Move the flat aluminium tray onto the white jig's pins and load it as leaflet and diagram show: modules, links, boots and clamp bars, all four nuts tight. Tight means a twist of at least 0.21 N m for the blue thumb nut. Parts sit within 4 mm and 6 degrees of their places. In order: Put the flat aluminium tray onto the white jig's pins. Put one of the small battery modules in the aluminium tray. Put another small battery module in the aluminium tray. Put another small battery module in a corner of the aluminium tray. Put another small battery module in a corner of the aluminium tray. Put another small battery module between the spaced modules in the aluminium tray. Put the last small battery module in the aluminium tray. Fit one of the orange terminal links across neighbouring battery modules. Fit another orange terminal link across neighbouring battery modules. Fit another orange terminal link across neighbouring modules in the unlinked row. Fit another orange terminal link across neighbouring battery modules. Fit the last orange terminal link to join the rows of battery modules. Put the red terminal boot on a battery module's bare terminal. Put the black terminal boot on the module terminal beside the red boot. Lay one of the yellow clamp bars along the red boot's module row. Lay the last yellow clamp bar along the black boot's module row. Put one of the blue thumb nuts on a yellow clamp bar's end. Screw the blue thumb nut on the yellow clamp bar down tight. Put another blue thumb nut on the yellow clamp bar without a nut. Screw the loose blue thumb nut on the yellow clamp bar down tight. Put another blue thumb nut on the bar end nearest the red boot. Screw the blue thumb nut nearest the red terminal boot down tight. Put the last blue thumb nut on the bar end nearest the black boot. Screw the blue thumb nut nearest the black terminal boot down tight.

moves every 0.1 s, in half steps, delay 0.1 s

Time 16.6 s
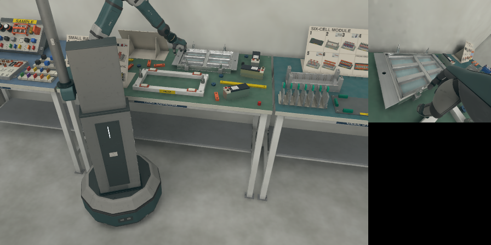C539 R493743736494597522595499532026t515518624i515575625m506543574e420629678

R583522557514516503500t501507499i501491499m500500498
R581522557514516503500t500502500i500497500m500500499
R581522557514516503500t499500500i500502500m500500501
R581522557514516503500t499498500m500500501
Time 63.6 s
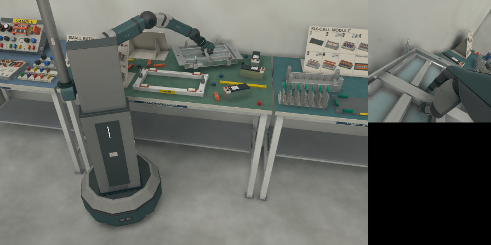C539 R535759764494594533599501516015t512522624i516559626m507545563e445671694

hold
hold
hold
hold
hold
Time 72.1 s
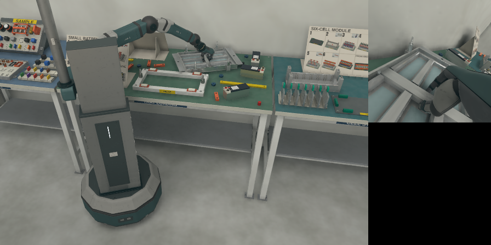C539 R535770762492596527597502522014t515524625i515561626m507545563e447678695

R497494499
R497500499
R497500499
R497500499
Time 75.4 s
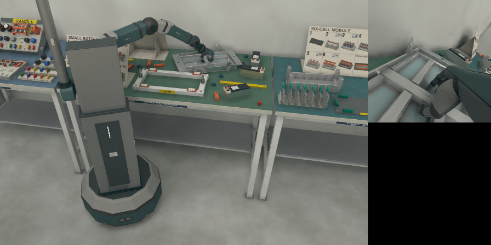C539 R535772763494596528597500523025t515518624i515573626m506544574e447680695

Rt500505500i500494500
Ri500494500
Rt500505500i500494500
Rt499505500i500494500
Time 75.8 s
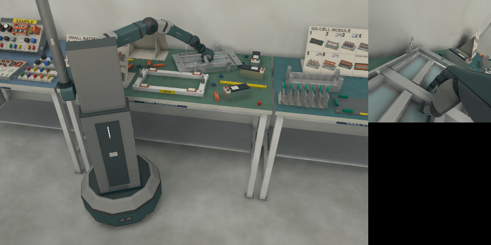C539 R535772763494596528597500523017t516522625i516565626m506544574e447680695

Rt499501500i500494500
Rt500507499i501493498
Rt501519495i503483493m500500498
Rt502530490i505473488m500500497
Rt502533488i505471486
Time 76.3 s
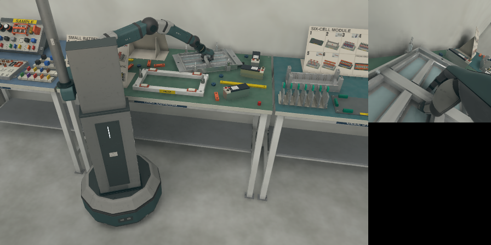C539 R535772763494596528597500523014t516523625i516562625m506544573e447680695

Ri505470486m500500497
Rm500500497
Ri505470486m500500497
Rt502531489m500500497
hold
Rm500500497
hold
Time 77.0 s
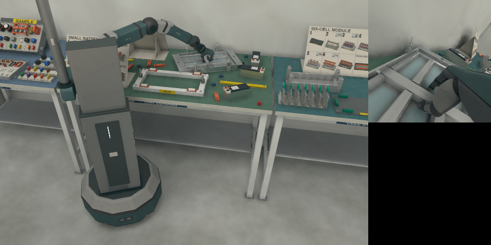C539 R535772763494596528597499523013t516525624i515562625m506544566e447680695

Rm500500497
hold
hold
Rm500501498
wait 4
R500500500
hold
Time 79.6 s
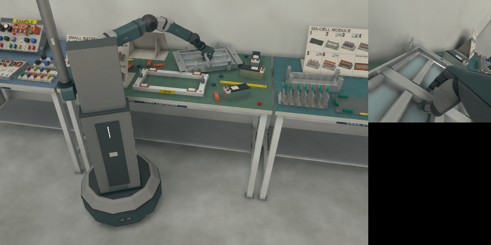C539 R535767762494595530598500520013t514525624i515562626m507545562e446676694

R497486499
hold
R497486499
hold
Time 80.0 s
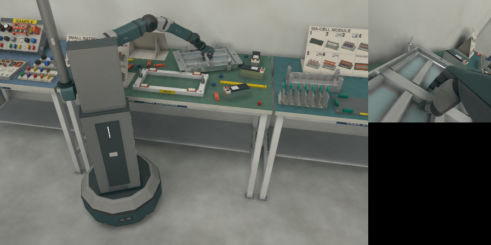C539 R535767763494595530598500520013t514525624i515562626m507545562e446676694

hold
hold
R497486497
R495484498
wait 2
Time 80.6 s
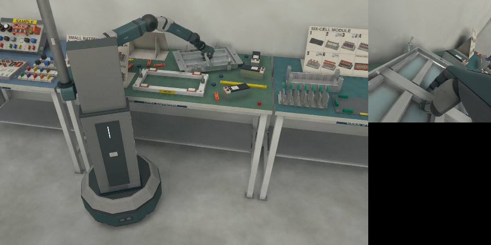C539 R535767762494595530598500520013t514525624i515562626m507545562e446675694

hold
hold
R497484497
R497482499
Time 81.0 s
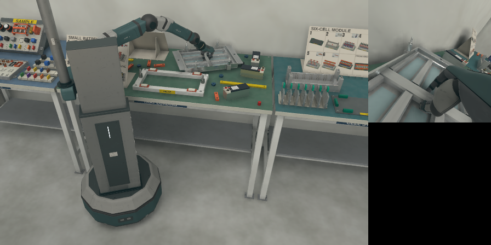C539 R535767763494595530598500520013t514525624i515562626m507545562e446675694

R497478499
R497476499
R497474497
R496470495
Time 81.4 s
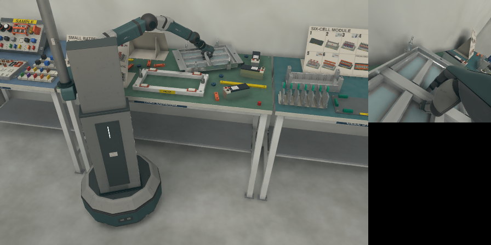C539 R535765763494595530598500520013t514525624i515562626m507545562e446674694

R495468493
R489466489
R486466484
R481464477
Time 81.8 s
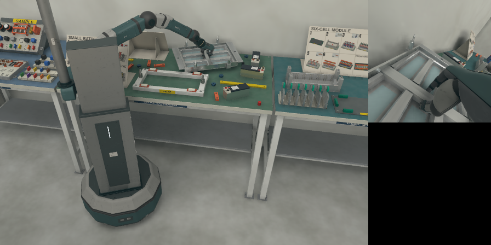C539 R534761761494595530598500520013t514525624i515563626m507545562e444668693

R478462474500502500500
R469470469
R469492469499502503500t503520492i504483491
R468490467t500496503i499508504m500499512
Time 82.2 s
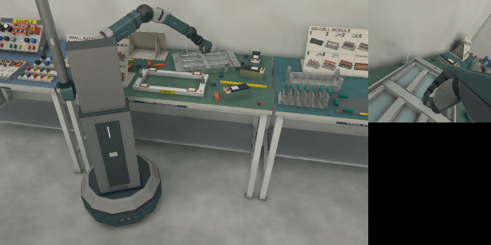C539 R529753755495595531598499519000t515538621i518547621m507545562e441657689

R464480460500502500500t500498503i499507504
R463476458500504500500t500500502i499505503
R478488474t500504501i500500502
Rt500505500i500497500
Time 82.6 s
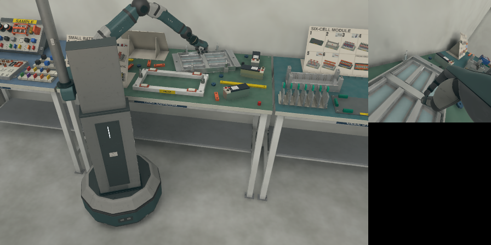C539 R523750748496595531599499517000t515537624i517554625m507544573e437649686

Rt500505500
R500500500t501507498i501491497
Rt502514494i503484494m500500497
R505502492t501510496i502488496
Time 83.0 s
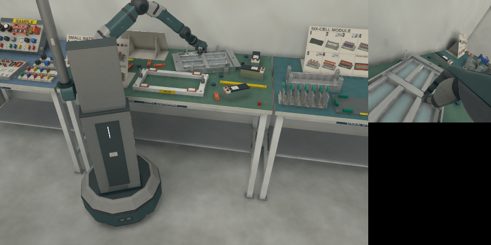C539 R522750747496595531599499517000t515541625i517552626m507544574e437648685

R522506473495498498500t500499499i499500499m500500499
R539508451488496496500t499483501i497516501m500500502
R554512433485494495500t500480500i498524500
R562514421483494496500t500480500i499523500
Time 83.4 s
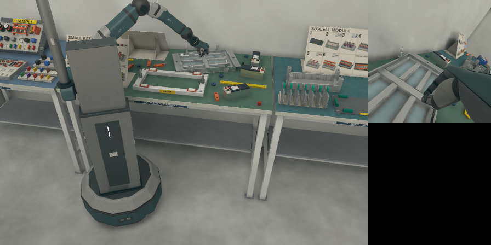C539 R528751739497597525598498518002t515533624i516558626m507544573e441650682

R564514419482494496500
R565514418482492496500t500495500i499505500
R565514416482492496500i499501500
R565514416482492496500
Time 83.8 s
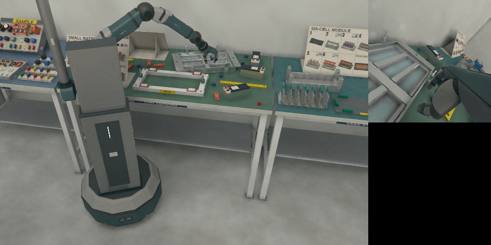C539 R540754724499599513597498523026t515518624i515576625m507544574e446655678

R562514421483492496500i500499500
R555512430486494497500
R541510444489494498500
R527506462493496498500
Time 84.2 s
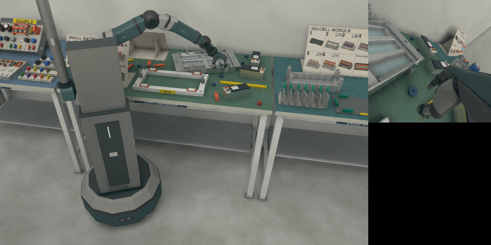C539 R554757707500600501596499529027t515518624i515575625m507544574e452663672

R513502482
hold
R499498498500500500500
hold
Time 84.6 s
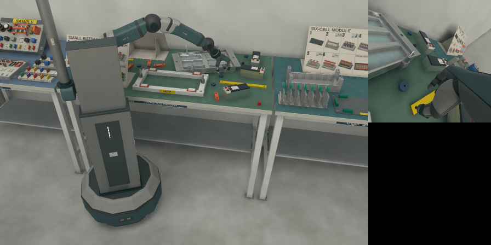C539 R557758702501600497595500530027t515518624i515575625m507544574e454666670

hold
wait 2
R503502501
hold
hold
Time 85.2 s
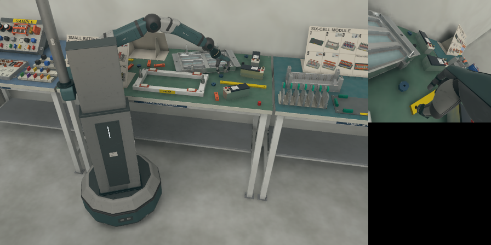C539 R557758702501600497595500530027t515518624i515575625m507544574e454666670

R500500500
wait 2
B498500503
B494500510
B488500520
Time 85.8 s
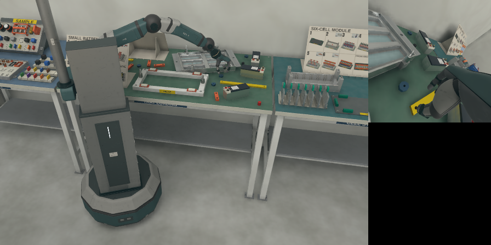C539 R557759702501600497595500531027t515518624i515575625m507544574e454667670

R500500500 B483500529
B478499537
B473499545
R498498501 B468499551
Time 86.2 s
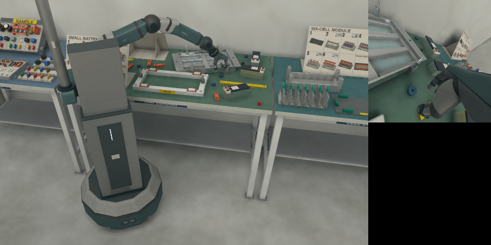C539 R552759712501600497592500540027t515518624i515575625m507544574e452667669

B464498557
R500500502 B461498565
B458497569
R500500500 B455497573
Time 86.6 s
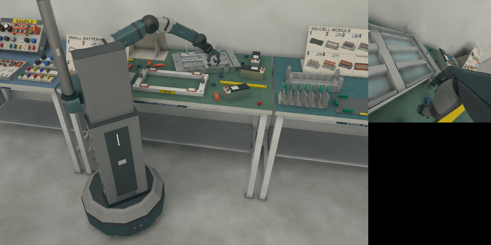C539 R540759726501600498583500556027t515518624i515575625m507544574e450667666

B452497576
B451496578
B451496582
B451496581
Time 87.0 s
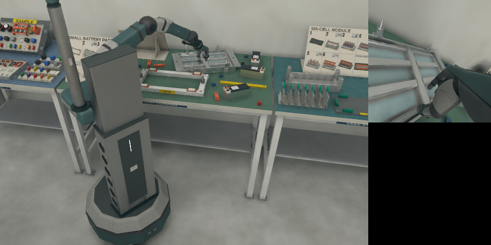C539 R520758742502600498567500574027t515518624i515575626m507544574e447667662

B450496579
R500500500 B451496578
B453496576
B454497573
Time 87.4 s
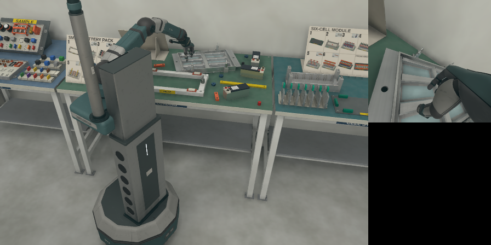C539 R498758752502600499547500588027t515518624i515575625m507544574e446667657

B457497569
B460497565
B463497559
B467498551
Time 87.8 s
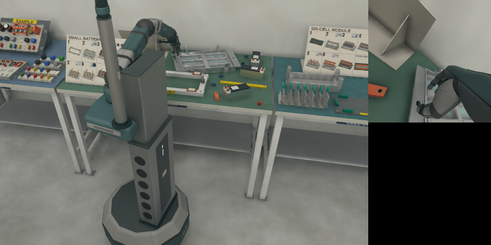C539 R479758756502600499530500595027t515518624i515575625m507544574e446667653

R502500501 B472498544
R500500500 B477498538
B482499530
R500500500 B487499521
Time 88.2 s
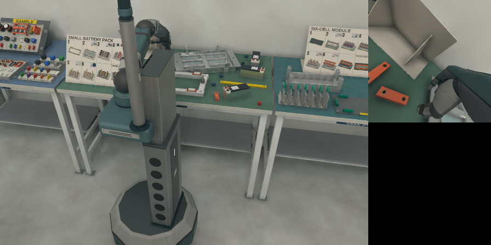C539 R463759757503600500514500599027t515518624i515575626m507544574e447667650

R503500500 B492499513
hold
R500500500
hold
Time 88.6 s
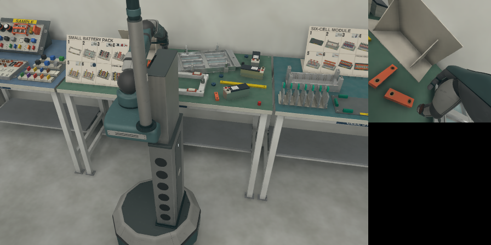C539 R461759757503600500512500599027t515518624i515575626m507544574e447667650

hold
hold
hold
hold
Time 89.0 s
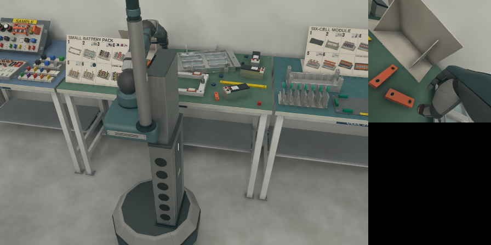C539 R461759757503600500512500599027t515518624i515575626m507544574e447667650

hold
hold
B499500500
B494500503
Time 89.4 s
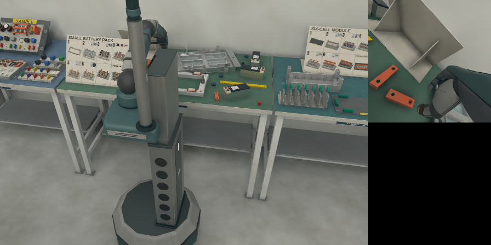C539 R460759757503600500512500599027t515518624i515575625m507544574e447667650

B484500506
B473500509
B463500509
B454500513
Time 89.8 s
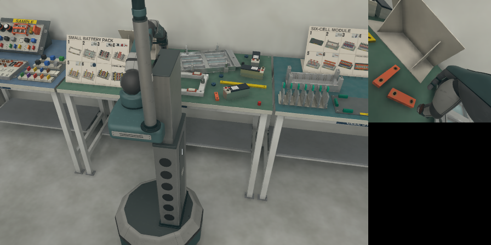C539 R462759756503600500508500600027t515518624i515575625m507544574e454667648

B447500518
B441500522
R500500500 B436499525
B434499527
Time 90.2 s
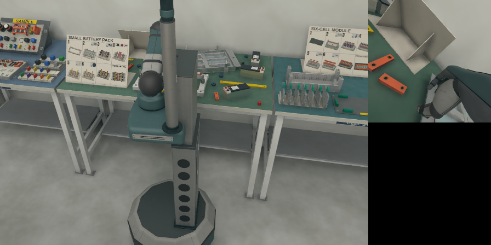C539 R472759753503600500503500600027t515518624i515575625m507544574e469667645

B434499527
B435499527
R497500500 B438499527
B442499525
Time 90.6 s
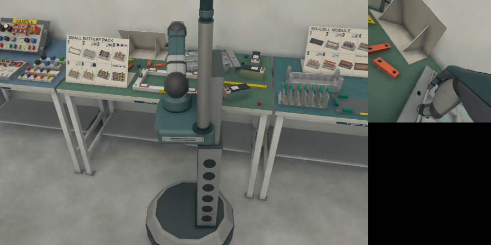C539 R487759750503600500493500600027t515518624i515575625m507544574e496667642

B449500522
R500500500 B457500518
R500500500 B466500516
R500500500 B476500512
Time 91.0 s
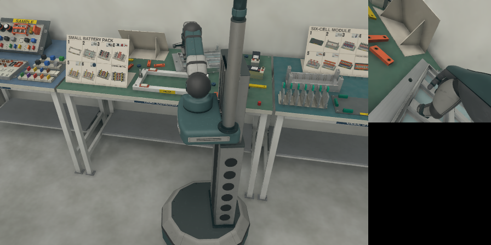C539 R496759748503600500488500599027t515518624i515575625m507544574e508667641

B487500506
hold
hold
hold
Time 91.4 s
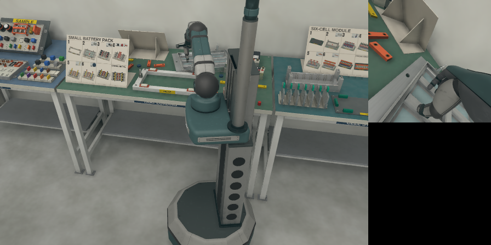C539 R499759748503600500486500599027t515518624i515575626m507544574e513667641

hold
hold
hold
R494520497503500501500
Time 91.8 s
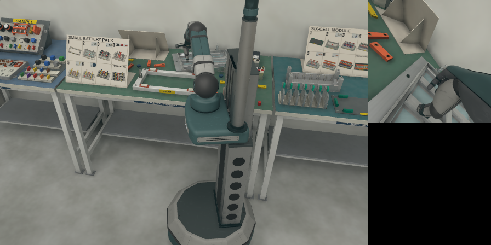C539 R499759748503600500486500599027t515518624i515575625m507544574e513667641

R487542494505500501500
R487550494505500501500
R491546496
R496538498503500501500
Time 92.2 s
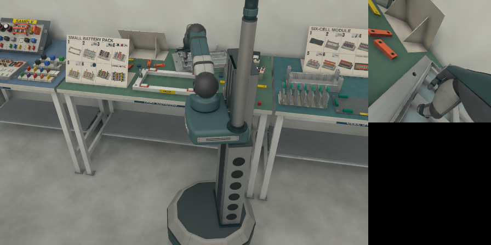C539 R497766747502600503486497599027t515518624i515575626m507544574e512669642

R499532498
R500518500
hold
Rt500505500i500495500
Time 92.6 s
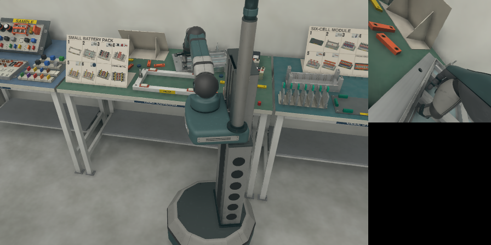C539 R496772747501600504486496599027t515518624i515575626m507544574e512673643

hold
Ri500494500
Rt500505500i500494500
Ri500494500
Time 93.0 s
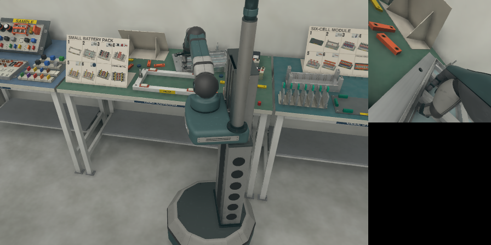C539 R496772747501600504486496599022t515519624i515570626m507544574e512673643

Rt501500500i500494500
Ri500494500
Ri500494500
Ri501494500
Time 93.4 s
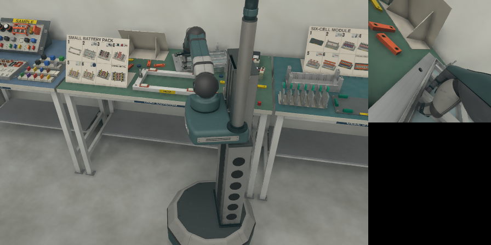C539 R496772747501600504486496599018t515520624i515562626m507544574e512673643

Ri501494500
Rt501512498i502489496m500500499
Rt502524494i504478490m500500497
Rt503532490i506470484
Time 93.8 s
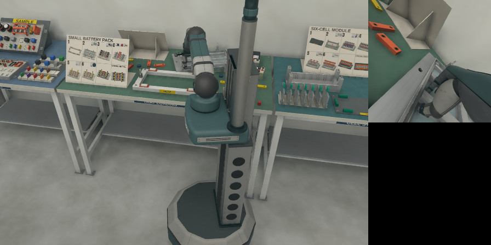C539 R496772747501600504486496599016t515520624i516559626m507544574e512673643

Rm500500497
Rt502529491i505470485m500500497
Rm500500497
Rm500500497
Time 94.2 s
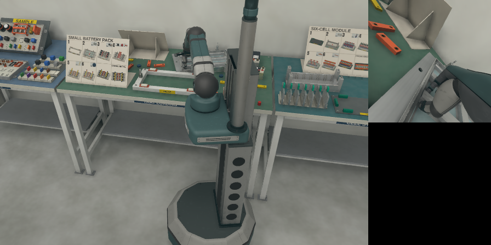C539 R496772747501600504486496599011t515525624i516558625m507544569e512673643

hold
Rm500500497
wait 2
Rm500500497
hold
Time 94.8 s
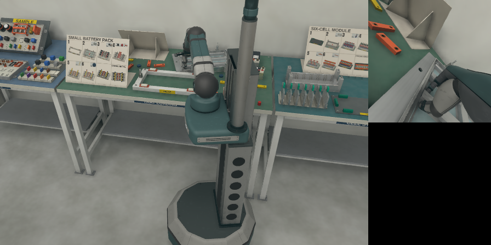C539 R496772747501600504486496599011t515525624i516558625m507544565e512673643

hold
hold
R501504497499498498500
R502502496
hold
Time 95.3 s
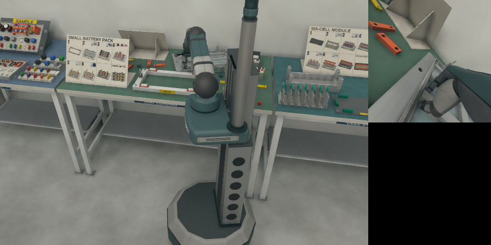C539 R496772747502600504485496599011t515526624i516559626m507544563e512673643

R501500497
R501494497
R502488499
R502478499
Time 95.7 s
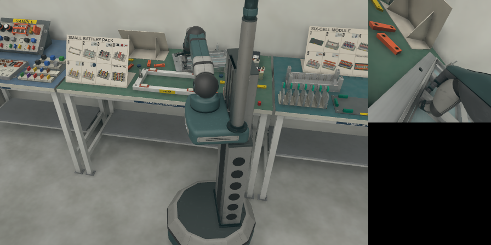C539 R496772747502600504485497599011t515525624i516559626m507544563e512673643

R503464501502498499500
R503452498
R503444494501498497500
R504446486500494496500
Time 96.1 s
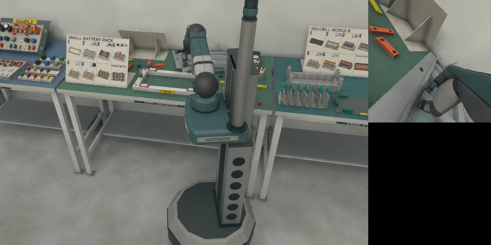C539 R497764747503600504484496599011t515525624i516558626m507544563e513667641

R504450479501494495500
R506456471501492495500
R508462465502490492500
R508470461502490492500
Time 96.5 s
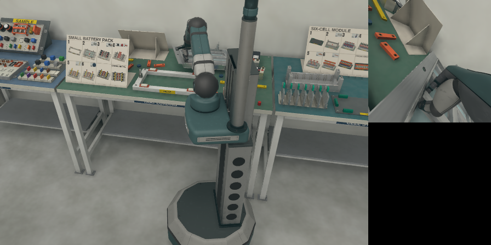C539 R499756741508600506478496597011t515525624i516558626m507544563e513657637

R504478459500490493500
R501488458499490491500
R498496460500490493500t503529490m500501500
R495500468501492495500
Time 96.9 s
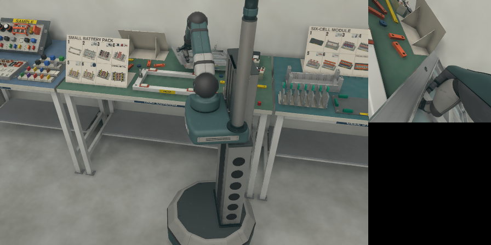C539 R500755733513599508471496596011t515525624i516558626m507545563e513649632

R495502475500494496500
R494498482501496497500
R496496489
R499494494499498498500
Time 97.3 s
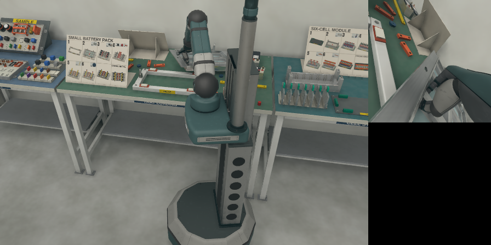C539 R499756729514599509468496594012t515525624i516558626m507545563e513648631

hold
hold
R499494498
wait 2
R500494496
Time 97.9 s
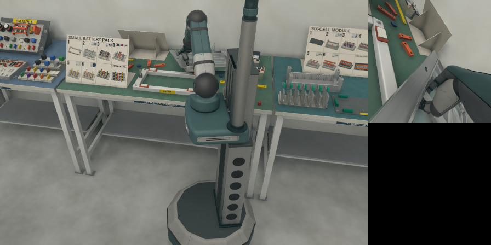C539 R499756729515599509467496594012t515525624i516558626m507545563e513648631

R498496489
R495500484499498498500
R493502479499496498500
R488506475498494497500
